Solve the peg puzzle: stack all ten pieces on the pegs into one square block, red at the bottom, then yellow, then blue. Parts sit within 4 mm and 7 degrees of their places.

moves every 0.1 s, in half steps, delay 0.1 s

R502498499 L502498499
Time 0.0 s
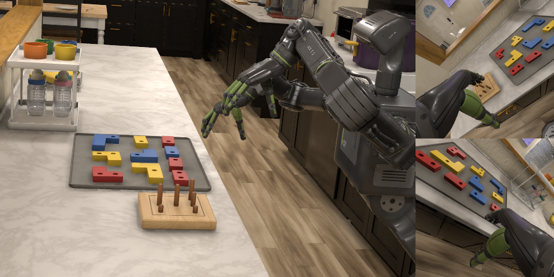C516 R524644762501600500400501492096t515488623i521606624m504606625r487607622l472604602e583622827 L533598660500600500600500508096t515512623i521394624m504394625r487393622l472396602e580574592

R502492499 L503494497
R502480499e500484500 L504482499e500484500
R504464499e501466502 L504464499e500466500
R503452500e500456500 L503452500e500454500
R502444499e496454498 L502444499e500452503
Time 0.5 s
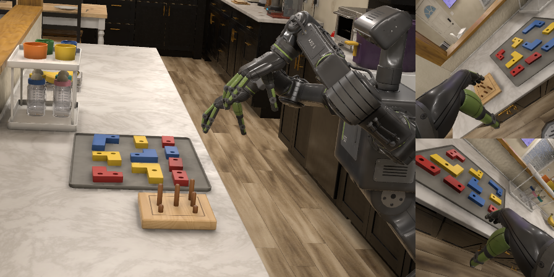C516 R524638762501600500400501492096t515488623i521606624m504606625r487607622l472604602e583616827 L534591660500600500600500508096t515512623i521394624m504394625r487393622l472396602e580568592

R502448499e496456498 L502448499e500454500
R503454497e500456500 L503454497e500456500
R504454499e500456500 L504456499e500456500
R503454500e500456500 L503456500e500458500
R502458499e500460500 L502458499e500460500
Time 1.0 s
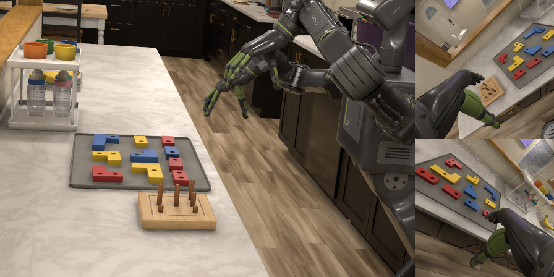C516 R524626762501600500400501492096t515488623i521606624m504606625r487607622l472604602e582607827 L534580660500600500600500508096t515512623i521394624m504394625r487393622l472396602e580558592

R502462499e500460500 L502462499e499462498
R502470499e504462502 L503470497e499464496
R503482500e505474503 L504484499e500476497
Le499494498
hold
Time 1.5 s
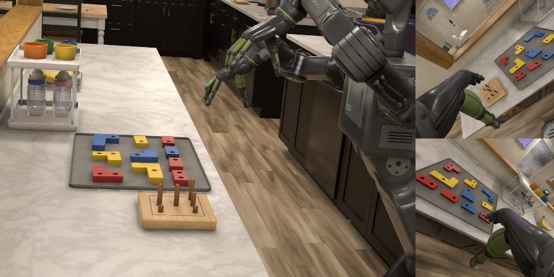C516 R524619762501600500400501492096t515488623i521606624m504606625r487607622l472604602e583597827 L533573660500600500600500508096t515512623i521394624m504394625r487393622l472396602e580548592

hold
hold
L502496499 B501502501
R502498499 B507509503
B517520507
B526532512
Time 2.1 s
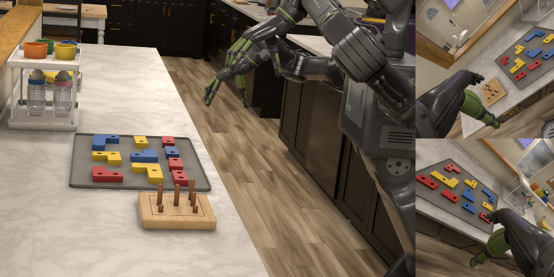C516 R524619761501600499400501492096t515488623i521606624m504606625r487607622l472604602e582597826 L533572659500600500600500508096t515512623i521394624m504394625r487393622l472396602e580548590

B532541515
B536546516
B537546517
B534543516
B529536513
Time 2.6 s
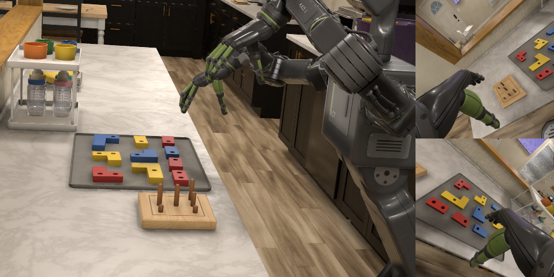C516 R505619731501600500401501487096t515488623i521606624m504606625r487607622l472604602e560597800 L520573629500600501599500513096t515512623i521394624m504394625r487393622l472396602e571549565

B521527509
B512515506
hold
hold
hold
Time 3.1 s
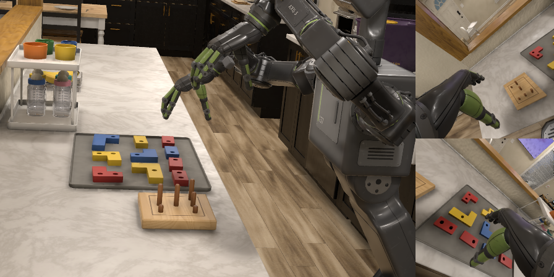C516 R496619715501600500401501484096t515488623i521606624m504606625r487607622l472604602e550596786 L514573613500600500599500516096t515512623i521394624m504394625r487393622l472396602e566548551

hold
hold
hold
hold
hold
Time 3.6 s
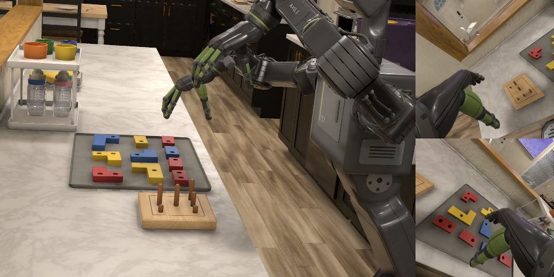C516 R495619715501600500401501484096t515488623i521606624m504606625r487607622l472604602e549597785 L514573614500600500599500516096t515512623i521394624m504394625r487393622l472396602e567549551

hold
hold
hold
Ri501500500r500494501l500499500
Ri502500500m501500500r500467498l502482507
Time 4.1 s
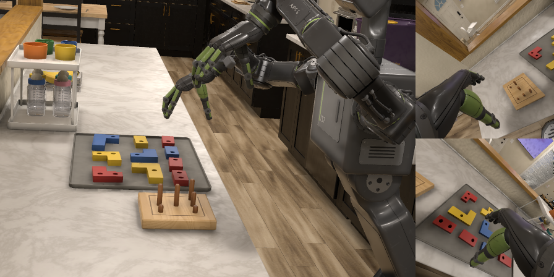C516 R496619716501600500401501484096t515488623i521606624m504606625r487607622l472604602e549597786 L514573614500600500599500516096t515512623i521394624m504394625r487393622l472396602e567548551

Rm502500500r502439474l505451500
Ri502500500m502500500r502447453l507439474
Rr504473453l505459452
Rl503486463
Rr500499492l500500483
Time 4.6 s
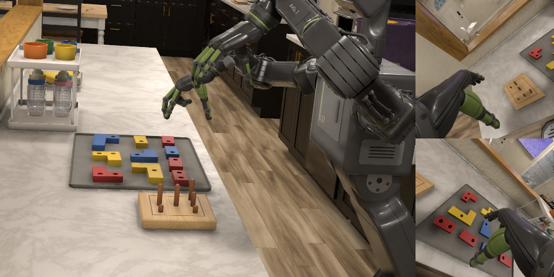C516 R496619715501600500401501484096t515488623i524605624m506606625r490541578l478538578e549597786 L514573614500600500599500516096t515512623i521394624m504394625r487393622l472396602e567548551

Rr500500498
R500498503500504500500t500505501i500493501m500495500r500500496l501501497 L503498492
R499502514500512500500 L504498478500504500500
R496506530500524500500t500505501m500495500 L509498455500508500500
R492510546500540500500t500505501m500499500 L515498429500512500500
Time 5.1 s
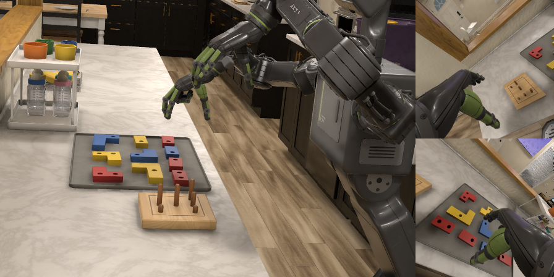C516 R495619717501600500401501487094t515492624i524599625m506602625r490540567l479539560e549596786 L514573612500600500599500515096t515512623i521394624m504394625r487393622l472396602e568549549

R487512561501554502500t500509502i500497501m500497501r500501498l500500498 L518498408500516500500
R485516574501564502500t500501500i500501500m500498500r500501500l500500499 L519500396500518500500
R483516581501568502500i500501500l500500501 L518498392501518502500
R481518582500568500500t500496499r500500501l500500501 L518498395500518500500
R481518585500570500500 L517498398500518500500e570536474
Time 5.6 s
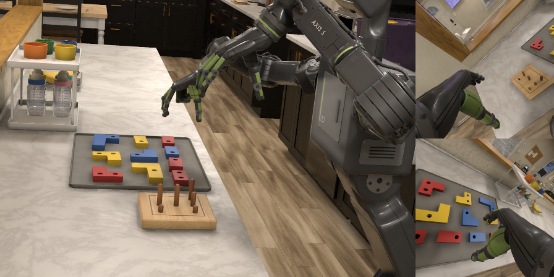C516 R491623734501600500407501536087t515497625i524598626m506599625r490541566l479539559e553596788 L518573589500600500600500501096t515512623i521394624m504394625r487393622l472396602e584562537

R481520585500570500500 L516498402500516500500
R483518584501568502500 L515496416500514500500
R481518582501568502500 L513498441499510498500
R481522582500568500500 L508498467498506501500
R483528581500566500500e486496493 L504498486
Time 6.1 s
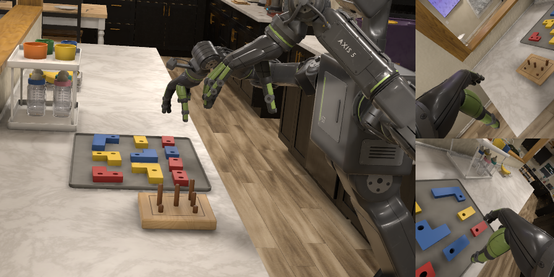C516 R485629756500600500447500585089t515495624i524599626m506599625r490540566l479539560e553598787 L522573565500600501599500488096t515512623i521394624m504394625r487393622l472396602e598570532

R486542570500558500500e489490496 L502498499
R489560549501540502500e493504495
R495570525500522500500e493518492
R499556508
R501534502
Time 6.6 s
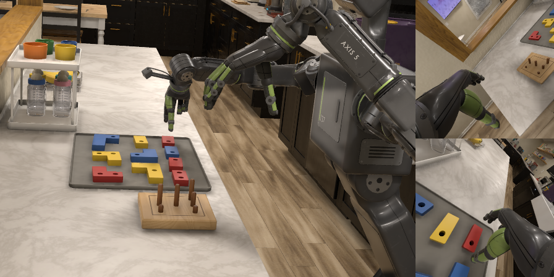C516 R481642772500600499489501599089t515495624i524599626m506599625r490540566l479539560e550599786 L522573564500600500599500487096t515512623i521394624m504394625r487393622l472396602e599570532

R503514500
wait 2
R502496499
hold
L503498500
L504496499
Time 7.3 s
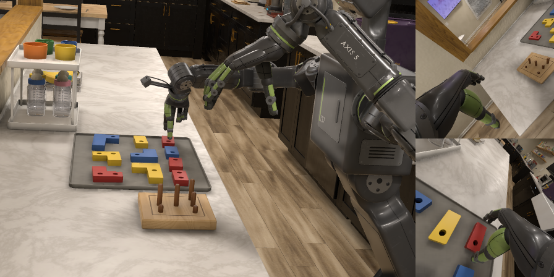C516 R481647772500600500489500599089t515495624i524599626m506599625r490540566l479539560e550600786 L522573564500600500599500487096t515512623i521394624m504394625r487393622l472396602e599570532

hold
hold
hold
R501508502503500500500
R500520503
R500526503
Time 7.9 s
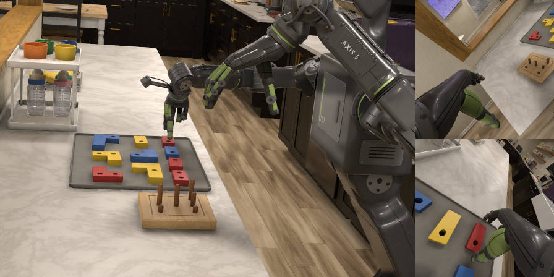C516 R481648772500600500489500599089t515495624i524599626m506599625r490540566l479539560e550601785 L523572564500600500599500487096t515512623i521394624m504394625r487393622l472396602e599570532

R501526502
R501522502
R501516502t500506500i500495500m500494500
Rt500512500i500489500m500488500
R502500499t500511500i500489500m500489500
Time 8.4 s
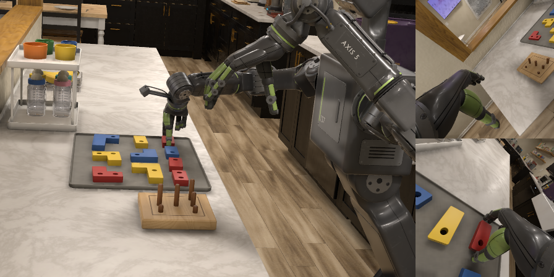C516 R481654773500600501489499599086t515496625i524597626m506597625r490540566l479539560e550603785 L522573564500600500599500487096t515512623i521394624m504394625r487393622l472396602e599570532

Rt500504500i500499500m500498500r500500499
Rt500513501i499498501m500497500r500500497l500500498
Rt501522500i499494500m500493499l501500497
R503494500t501522500i499491501m500490499r500500497
R503482500t501521499i499488500m500487499r500500497l501501497
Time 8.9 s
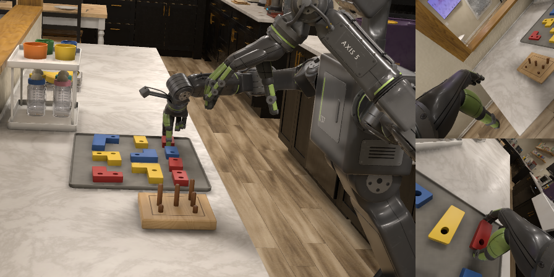C516 R481655772500600501489499599074t515504625i524592626m506592625r490540564l479539558e550603785 L522573564500600500599500487096t515512623i521394624m504394625r487393622l472396602e599570532

R503464500r500500497
R503438500r500500497l500500498
R505416493500496500500t501522499r500500497l500500498
R507412468500486500500e490474501
R510426436500472500500i500490500m500489499r500501497l500501498e486468499
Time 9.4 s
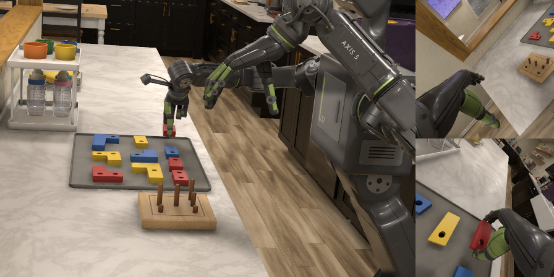C516 R481643772500600501488499599073t515503625i523591626m506591625r490540559l479540554e550600785 L522573564500600500599500487096t515512623i521394624m504394625r487393622l472396602e599570532

R513456404500456500500e481476493 L503500500
R516482383502446499500
R518496374500442497500t500522499r499501499l500501499
R516498372499442498500
R516498372500442500500e460500472
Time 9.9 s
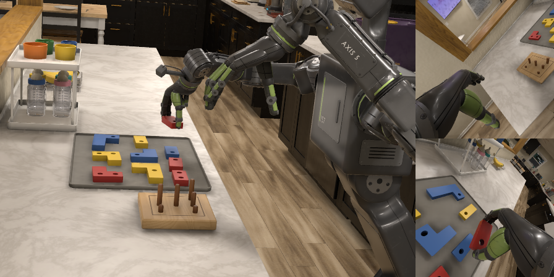C516 R484632746500600501450499587073t515503625i524591625m506591625r490541557l478541552e545597783 L523573564500600500599500487096t515512623i521394624m504394625r487393622l472396602e599571532

R518498374500444500500r500502499e454480468
R518496374499448498500e446480456
R518498374499450498500e444482451
R516498375497454500500e443478443 L503498500
R516496375498456501500e442482433
